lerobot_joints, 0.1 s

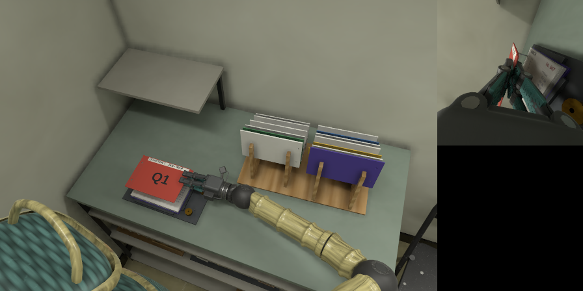R joints 57 33 92 104 -3 -20 -29, 615 194 98, -2 100 1, 0 1 -100, 2. Torso joints 712. Base. Camera 91 -293 1213, 51 31 -80, 39 -92 -11
{"j1.pos": 56.7, "j2.pos": 33.4, "j3.pos": 91.6, "j4.pos": 104.1, "j5.pos": -3.3, "j6.pos": -20.4, "j7.pos": -29.5, "grip.pos": 2, "t1.pos": 711.8, "forward.pos": 0.0, "left.pos": 0.0, "turn_left.pos": 0.0}

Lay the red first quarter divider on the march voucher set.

{"j1.pos": 56.5, "j2.pos": 33.3, "j3.pos": 91.7, "j4.pos": 103.8, "j5.pos": -3.3, "j6.pos": -20.7, "j7.pos": -29.6, "grip.pos": 0, "t1.pos": 711.8, "forward.pos": 0.0, "left.pos": 0.0, "turn_left.pos": 0.0}
